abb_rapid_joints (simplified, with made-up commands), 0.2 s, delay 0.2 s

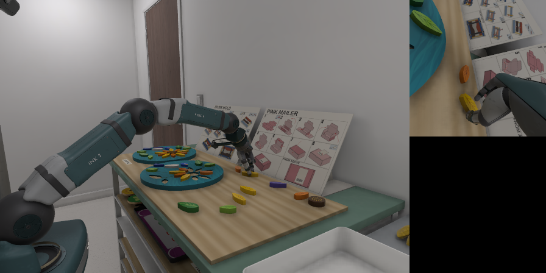R joints -28 50 55 35 -29, 730 352 36, 23 -21 -95, 63 78 -2, 15, tips 15 26 125, 15 69 125, 6 43 74. Torso joints 482. Base. Camera 313 -607 362, 23 96 -17, 97 -24 -3
MoveAbsJ [-28.0,49.9,55.0,35.3,-29.1], v10, fine, tool0;
g_MoveTo 14.8;
Set_thumb [15.3,26.4,124.8];
Set_index [15.5,69.0,125.4];
Set_middle [6.0,43.3,74.2];
Set_torso [481.9];
Set_base [0.0,0.0,0.0];

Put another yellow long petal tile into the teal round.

MoveAbsJ [-27.8,50.1,55.4,34.7,-29.2], v20, fine, tool0;
g_MoveTo 0.0;
Set_thumb [15.3,33.6,124.8];
Set_index [15.5,62.5,125.5];
Set_middle [6.0,43.3,74.3];
